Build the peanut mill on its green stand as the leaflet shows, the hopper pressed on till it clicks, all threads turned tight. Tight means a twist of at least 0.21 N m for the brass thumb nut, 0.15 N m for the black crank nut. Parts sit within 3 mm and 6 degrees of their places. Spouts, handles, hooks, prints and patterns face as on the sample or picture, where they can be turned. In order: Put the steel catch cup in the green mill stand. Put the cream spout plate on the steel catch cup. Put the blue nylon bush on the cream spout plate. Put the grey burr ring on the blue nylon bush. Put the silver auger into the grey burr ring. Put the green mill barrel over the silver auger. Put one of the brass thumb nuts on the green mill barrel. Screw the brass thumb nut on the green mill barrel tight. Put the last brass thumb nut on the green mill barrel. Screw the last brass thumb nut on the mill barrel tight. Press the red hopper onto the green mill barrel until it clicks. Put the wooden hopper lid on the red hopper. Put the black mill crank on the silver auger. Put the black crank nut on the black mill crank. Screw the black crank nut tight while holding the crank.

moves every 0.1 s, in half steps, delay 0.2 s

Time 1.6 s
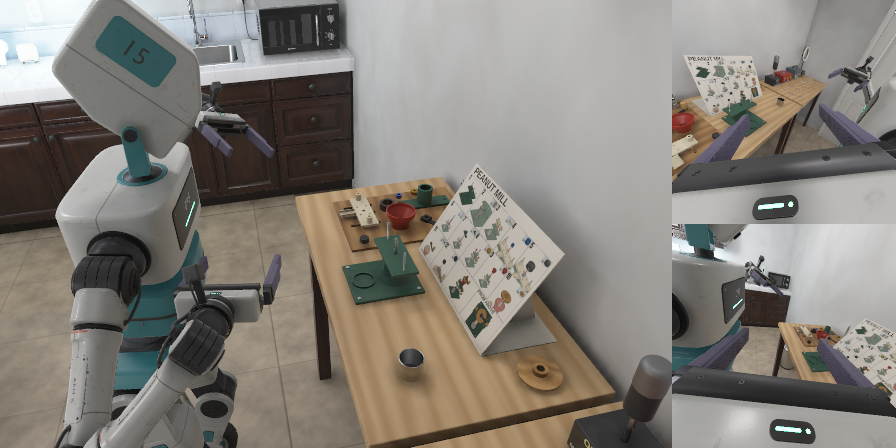C533 R451649446505520598600496496128e397689365 L440649560564524427436463432128e347689602

hold
R502500501
R509504499499502502500
R522512498499506508500e509506505
R535522498498508512500e516512508
R548530499496512516500e522514510
R560540499494516521500e527514512
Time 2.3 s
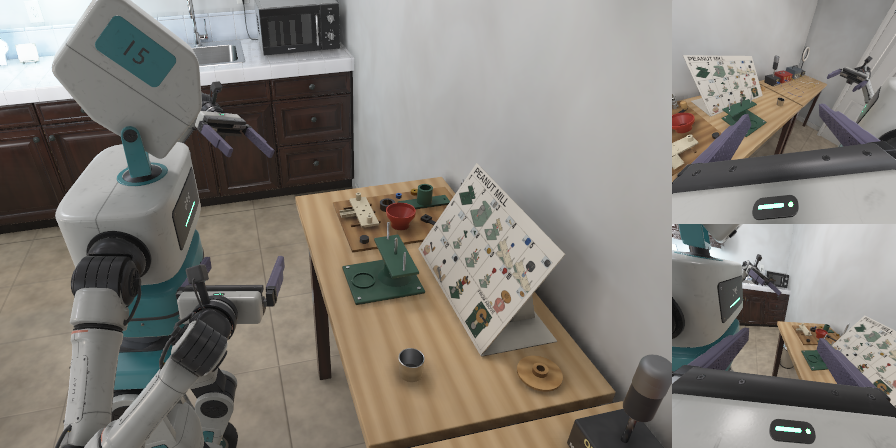C533 R453650446506520598600498494128e398689365 L440649560564524427436463432128e347689602

R570548501493518525500e534516517
R580558502491520529500e540516519
R587568507488522532500e545516521
R589578512485524535500e553514524
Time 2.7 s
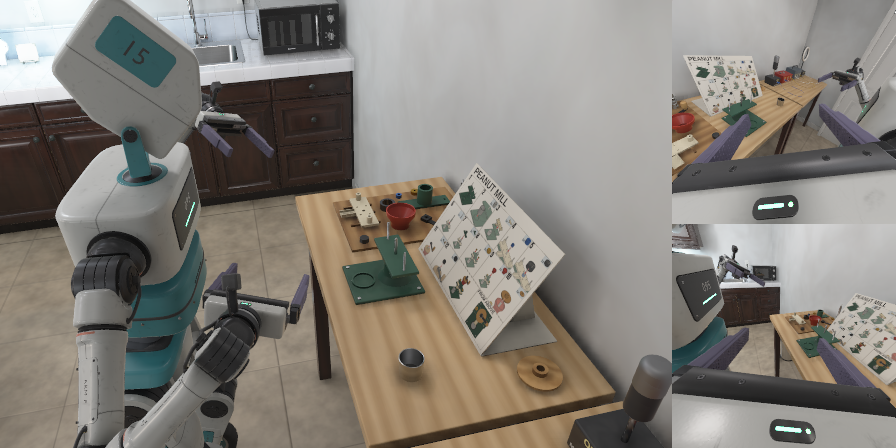C533 R466659446513525596598513484128e404692368 L440649560564524427436463432128e347689602

R592584517482526536500e558510528
R593590520480528537500e560504529
R592594522476528536500e563498530
R588594522471530532500e565494531
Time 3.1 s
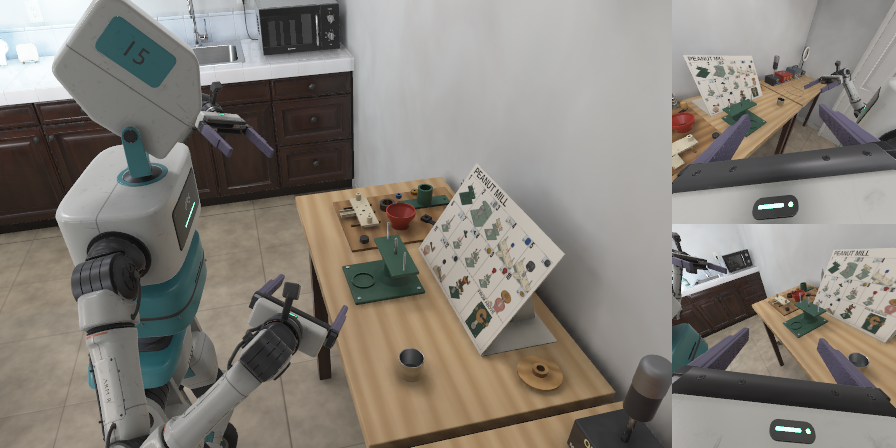C533 R485675449520539590587535465128e415696373 L440649560564524427436463432128e347689602

R584592521466532528500e567490532
R582586516465532525500
R578576508463534518500
R573566500462534511500e557474530
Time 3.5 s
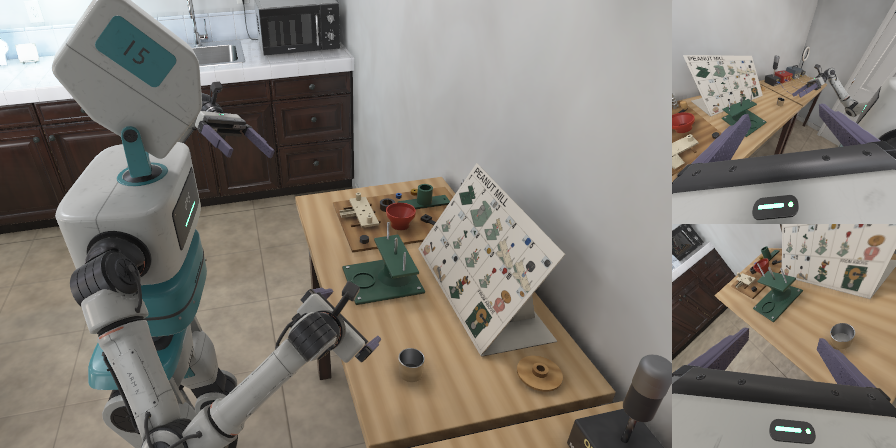C533 R505696454524562574567545440128e430695380 L440649560564525427436463432128e347689602

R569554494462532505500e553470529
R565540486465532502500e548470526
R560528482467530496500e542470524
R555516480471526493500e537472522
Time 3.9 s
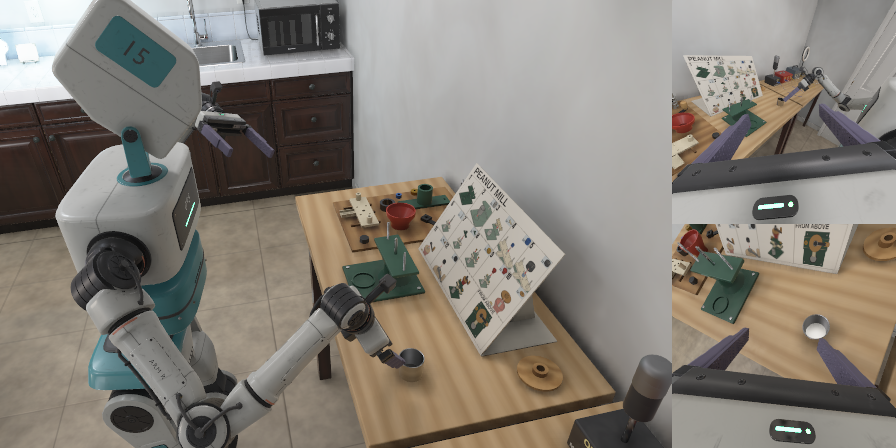C533 R521710454531583547545531416128e443689387 L440649560564524427436463432128e347689602

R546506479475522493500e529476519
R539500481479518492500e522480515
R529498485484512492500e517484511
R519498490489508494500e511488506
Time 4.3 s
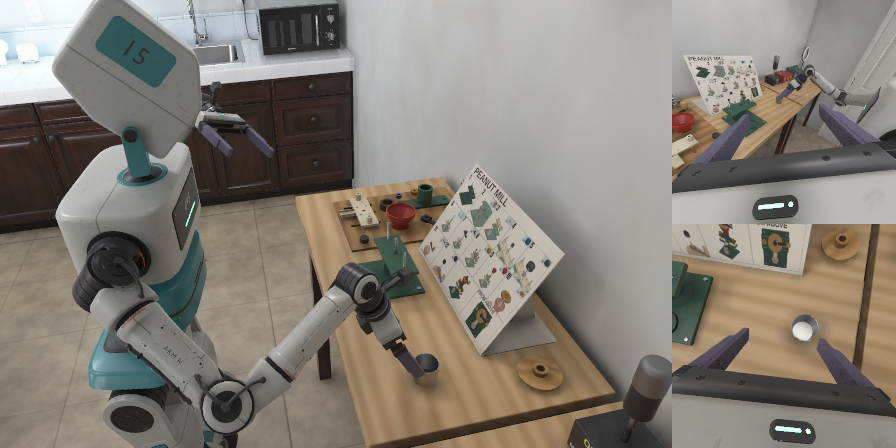C533 R533714450541589520527509404128e451683392 L440649560564524427436463432128e347689602

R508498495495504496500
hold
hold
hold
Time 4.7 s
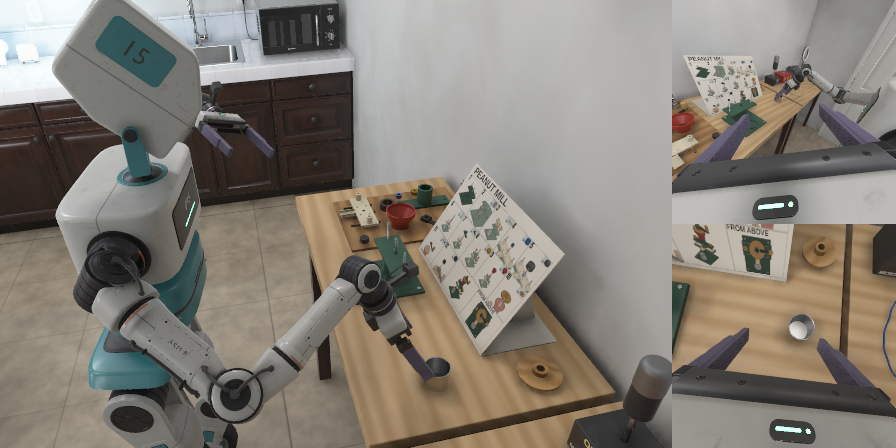C533 R537714448546588510521500402128e454680394 L440649560564524427436463432128e347689602

R515494493500500500460
R533490485500500500460
R550494476502500501460
R555498474
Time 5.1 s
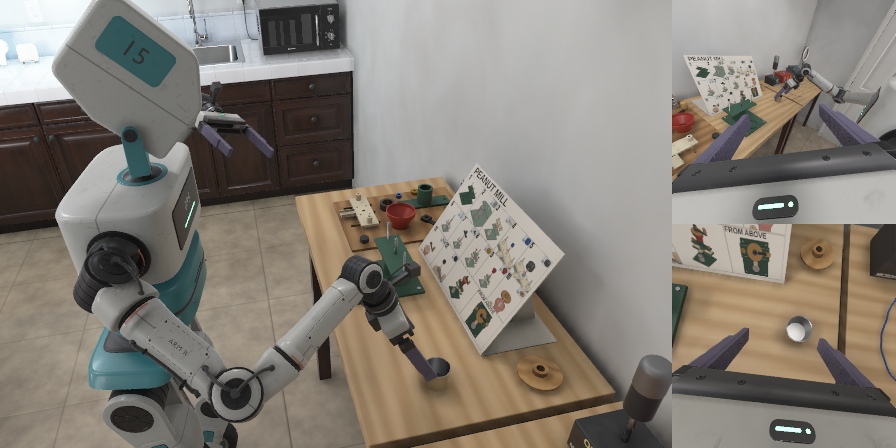C533 R540713446546588510521500402128e454680394 L440649560564524427436463432128e347689602

R542504479
R523508489
R508508495498500499462
R503502499
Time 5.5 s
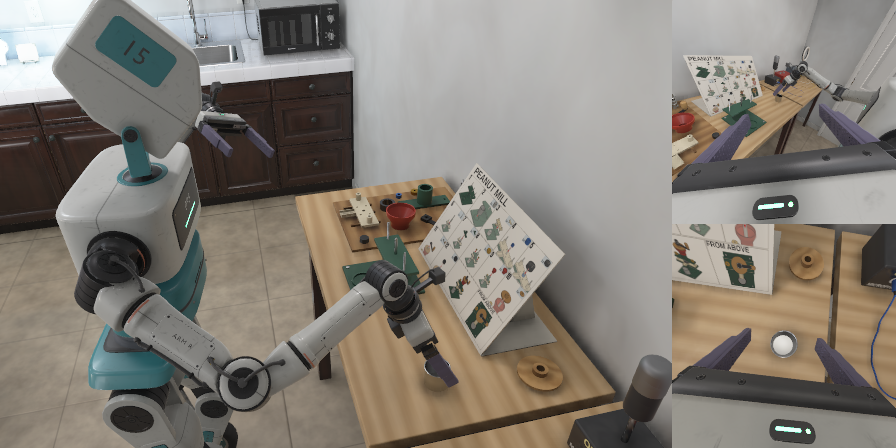C533 R549714442545589510521501402098e458677397 L440649560564524427436463432128e347689602

hold
hold
hold
R500518500
R500536500
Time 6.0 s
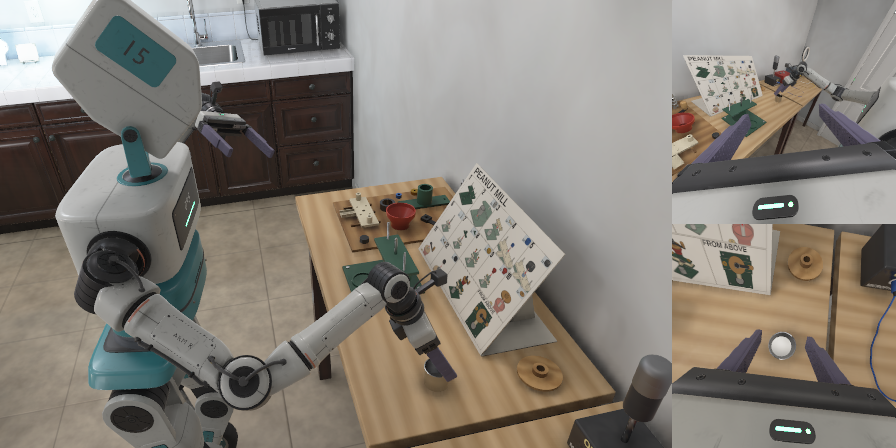C533 R550714442546588510521500402082e458677398 L440649560564524427436463432128e347689602

R498548499
R499548502500500500468
R500536500
R500520500
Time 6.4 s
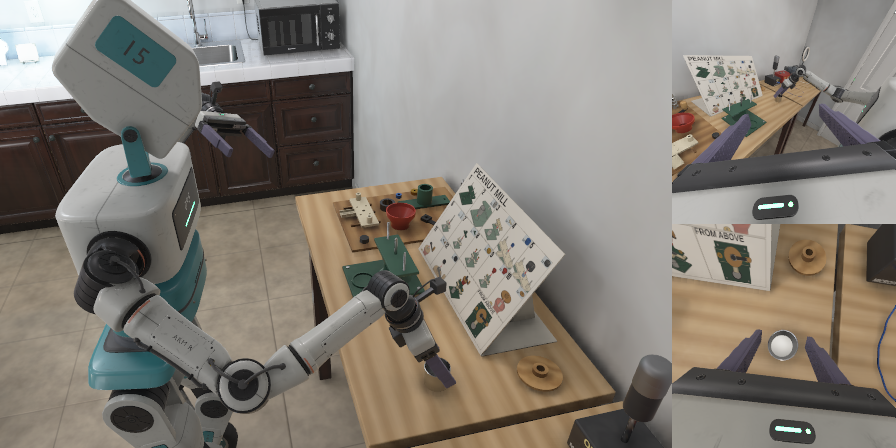C533 R550721442545589510521500402082e456679398 L440649560564524427436463432128e347689602

R500508500
hold
hold
hold
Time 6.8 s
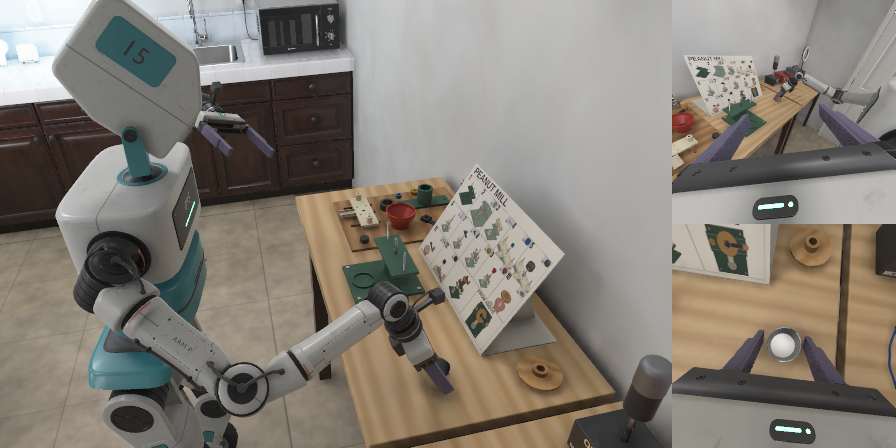C533 R550726442545589510521500402063e455681398 L440649560564524427436463432128e347689602

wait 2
R499482502
R496462509500498500500
R485448533501492498500
R473448560500488500500
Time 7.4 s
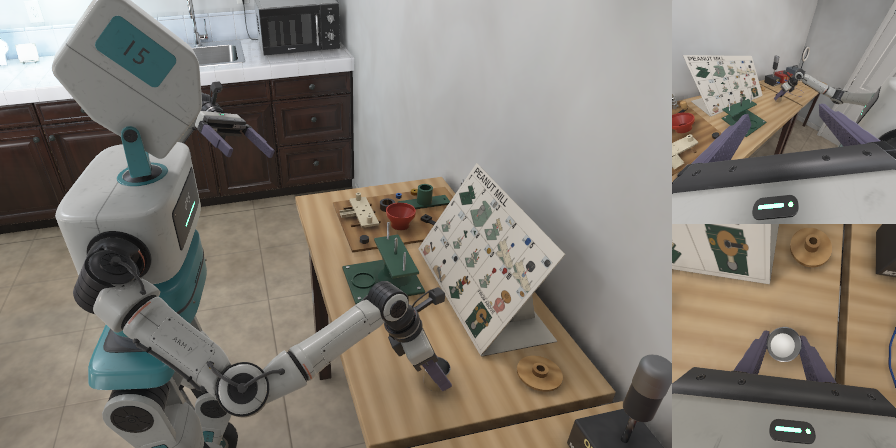C533 R550725442545589510521500402055e456681398 L440649560564524427436463432128e347689602

R465454583500482500500
R460460594500480500500
R458468600500480500500
R458470602500480500500e517500545
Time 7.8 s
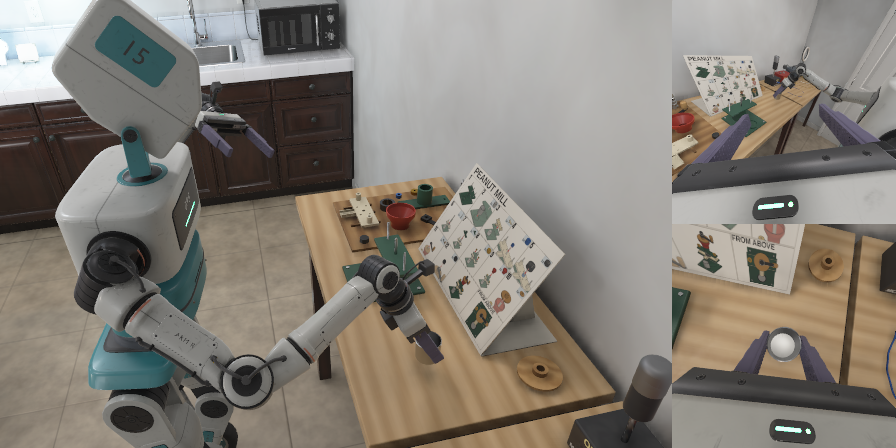C533 R545714454545588514530500404055e458678400 L440649560564524427436463432128e347689602

R456470601502482501500
R456472599501484503500
R456472599499482502500
R458472602500482500500
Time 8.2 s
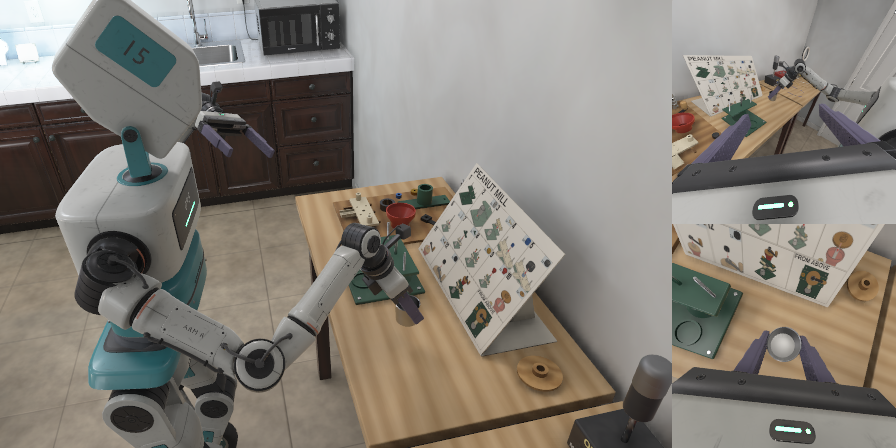C533 R535707476543588520543500410055e462677409 L440649560564524427436463432128e347689602

R456472601502482501500
R456472599502482501500
R456482599500480500500
R456498599501480498500e502498563
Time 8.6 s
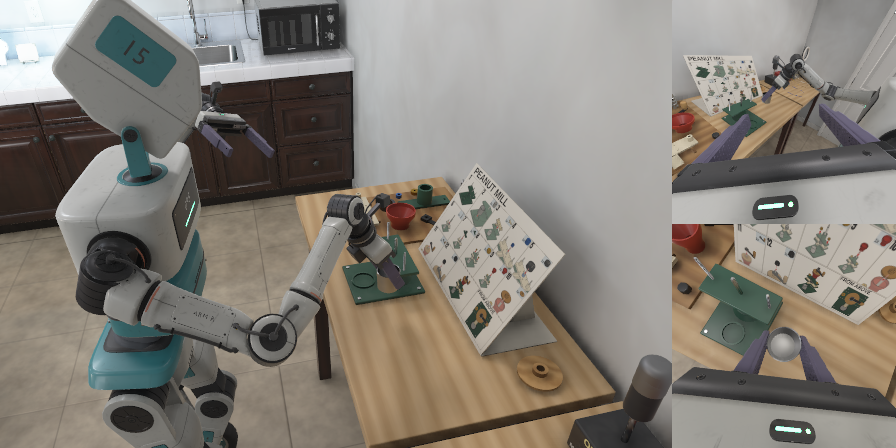C533 R526701498539588526555500416055e466674421 L440649560564524427436463432128e347689602

R462528590503482499500e494516555
R468556574502488501500
R480572548500494500500
R488574526
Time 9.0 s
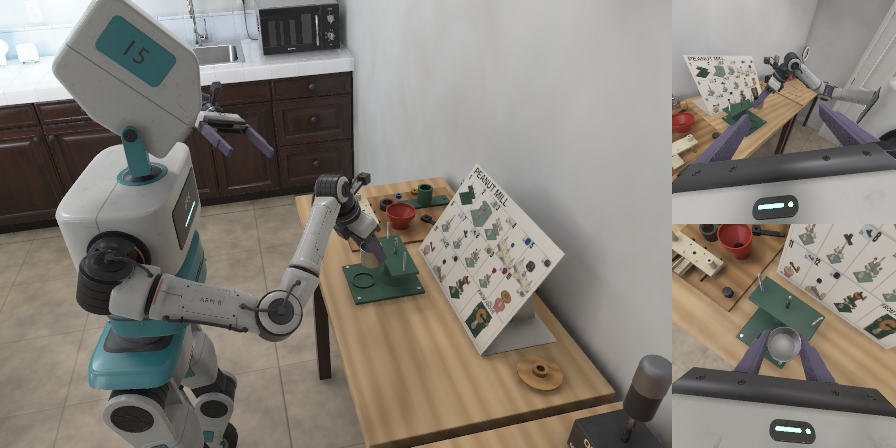C533 R516701519535588531566500425055e467673435 L440649560564524427436463432128e347689602

R494558511
R497536501
R500514500
R500504500
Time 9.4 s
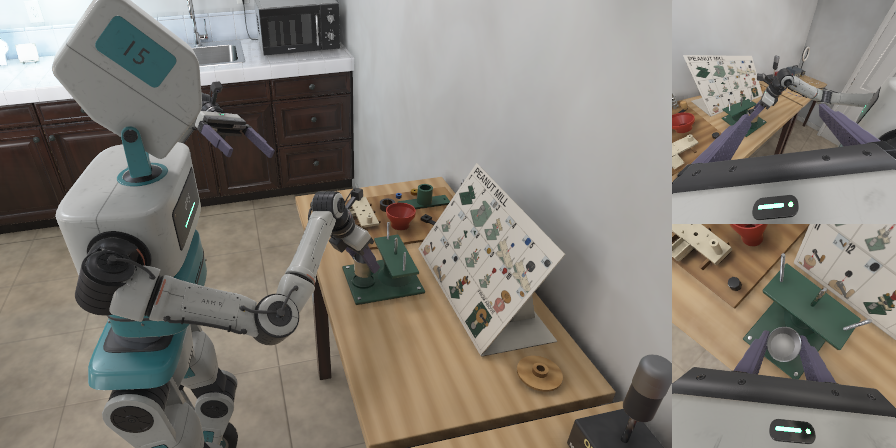C533 R513716526534588532568500427055e464680438 L440649560564524427436463432128e347689602

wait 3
R500500500
R497504501
R497506503
R497508503
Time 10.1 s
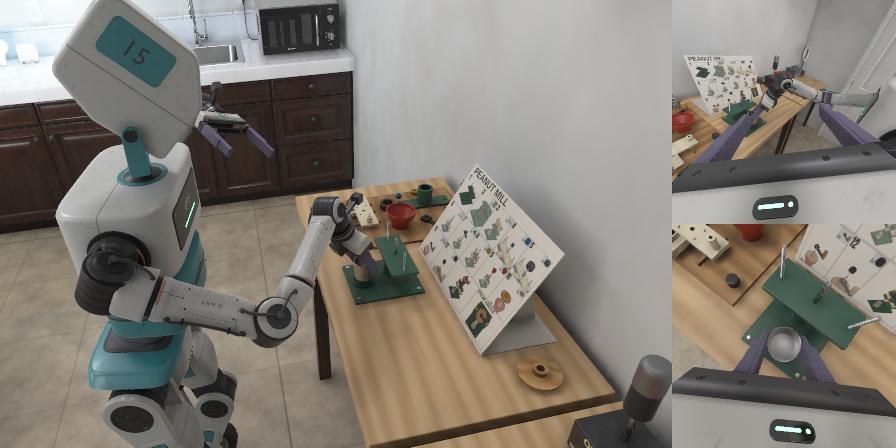C533 R513718526534588532568500427055e463681438 L440649560564524427436463432128e347689602

R499510502
R500510500
R500510500
R500510500
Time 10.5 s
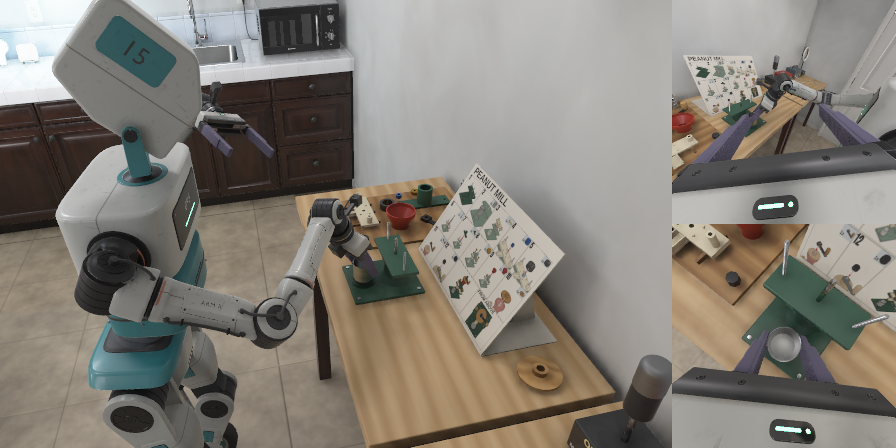C533 R513720526534588532568500427055e463682438 L440649560564524427436463432128e347689602

R500510500
R501510498
R501508498
hold
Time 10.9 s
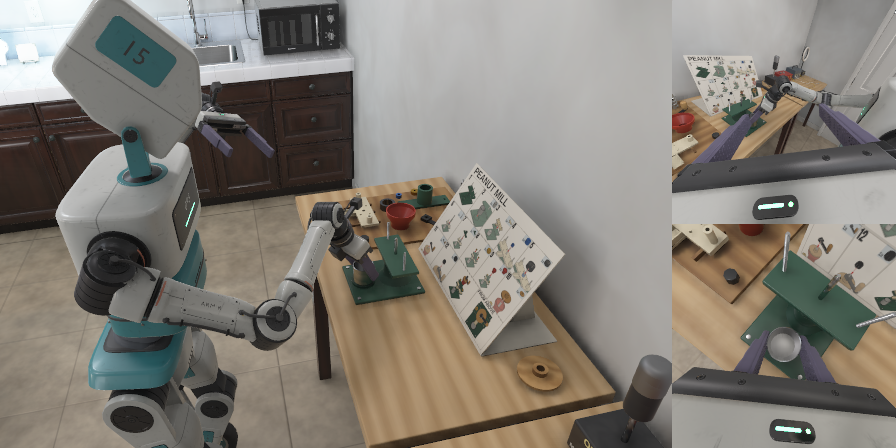C533 R513723526534588532568500427055e462683437 L440649560564524427436463432128e347689602

hold
R500502500500500500514
hold
hold
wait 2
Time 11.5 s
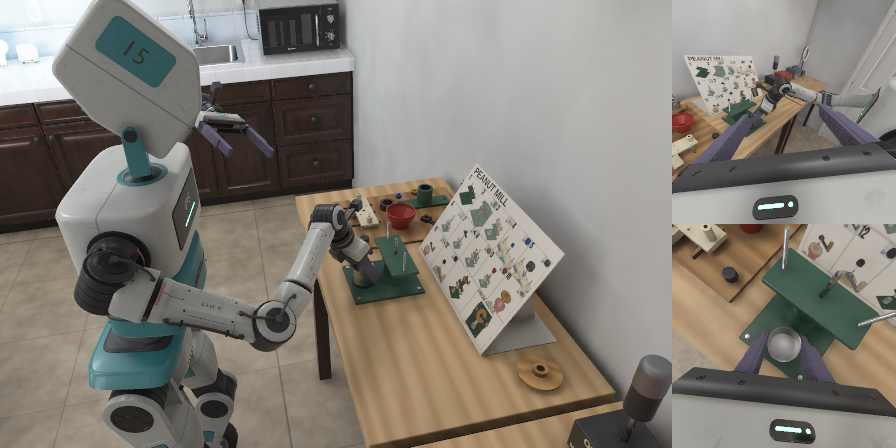C533 R513723526534588532568500427055e462683437 L440649560564524427436463432128e347689602

hold
R500488500 L500500500500500500460
R500468500 L500500500500500500460
R500444487500504500500 L500500500500500500460
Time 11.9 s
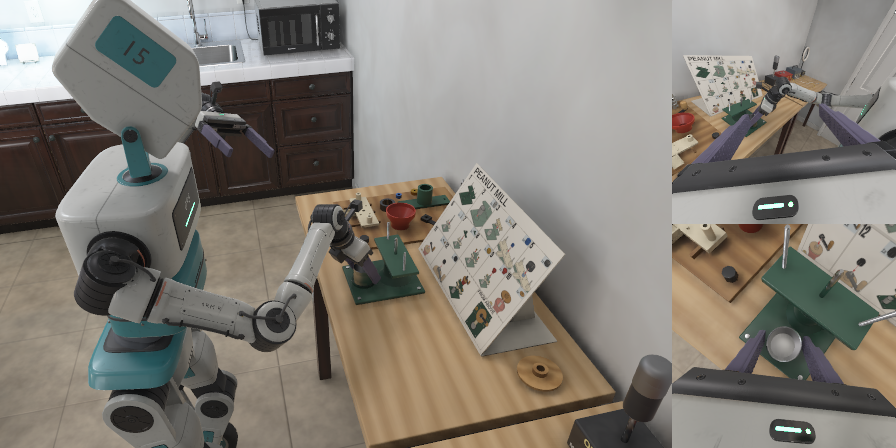C533 R513723526534588532568500427069e462683437 L440649560564524427436463432128e347689602

R503424469499506502500
R508422443499508502492e512476473 L500500500500500500460
R511436419499510502500 L500500500500500500470
R511456402497510501500
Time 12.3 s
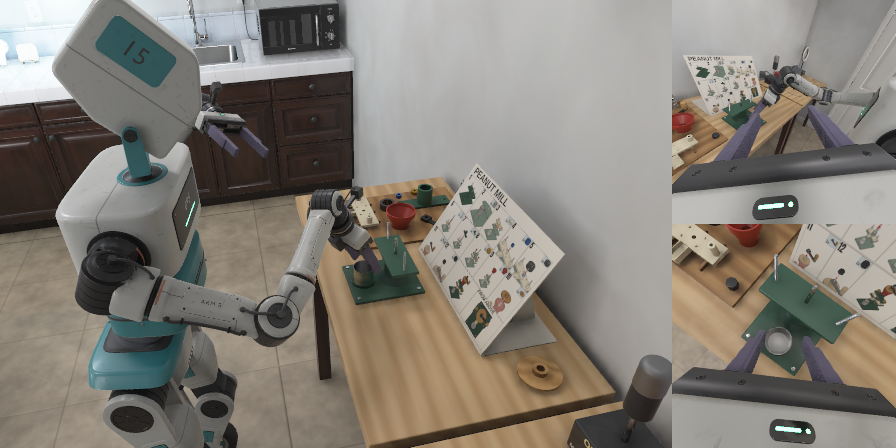C533 R513710521535589531566500425069e464679436 L440649560564524427436463432088e347689602

R514468394497510501500
R513476392499510502500
R514482390499508502500
R514484390497508501500
